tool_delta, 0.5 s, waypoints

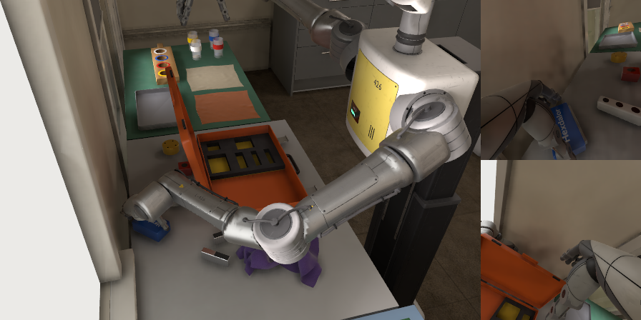R -97 396 1144, 0 100 0, -98 0 -18, 104, tips 9 -10 133, 25 112 135, 7 113 135, -11 113 131. L -265 885 847, 17 94 30, 86 0 -50, 104, tips 9 10 133, 25 -112 135, 6 -113 135, -11 -113 131. Base. Camera 938, 0 62 79, 100 0 0

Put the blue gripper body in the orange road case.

R500500500500500500500 L495499519500501498500
